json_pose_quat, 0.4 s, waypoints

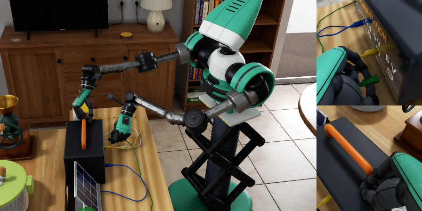R 686 -78 1020, -22 42 -88, 97 20 -14, 0, tips 14 41 124, 21 51 126, 4 50 125, -12 47 119, -27 53 110. L 597 -43 898, 45 -14 -88, -31 -95 -1, 3, tips 18 -34 106, 19 -58 108, 7 -45 62, -10 -43 56, -22 -42 51. Base. Camera 1062 1268 1980, -40 -74 -54, -89 45 4
{"right": {"position": [0.686, -0.078, 1.020], "rotation": [0.225, -0.625, -0.742, -0.093], "gripper": 0.000, "thumb": [0.014, 0.041, 0.124], "index": [0.021, 0.051, 0.126], "middle": [0.004, 0.050, 0.125], "ring": [-0.012, 0.047, 0.119], "little": [-0.027, 0.053, 0.110]}, "left": {"position": [0.597, -0.043, 0.898], "rotation": [0.035, 0.958, -0.156, 0.238], "gripper": 0.003, "thumb": [0.018, -0.034, 0.106], "index": [0.019, -0.058, 0.108], "middle": [0.007, -0.045, 0.062], "ring": [-0.010, -0.043, 0.056], "little": [-0.022, -0.042, 0.051]}, "base": [0.000, 0.000, 0.000]}

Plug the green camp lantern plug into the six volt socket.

{"right": {"position": [0.685, -0.079, 1.013], "rotation": [0.229, -0.627, -0.739, -0.091], "thumb": [0.015, 0.044, 0.123], "index": [0.021, 0.048, 0.125], "middle": [0.004, 0.049, 0.125], "ring": [-0.012, 0.051, 0.122]}, "left": {"position": [0.609, -0.047, 0.898], "rotation": [0.035, 0.960, -0.151, 0.233], "gripper": 0.000, "thumb": [0.019, -0.037, 0.105], "index": [0.019, -0.054, 0.106], "ring": [-0.011, -0.044, 0.055], "little": [-0.021, -0.041, 0.052]}}
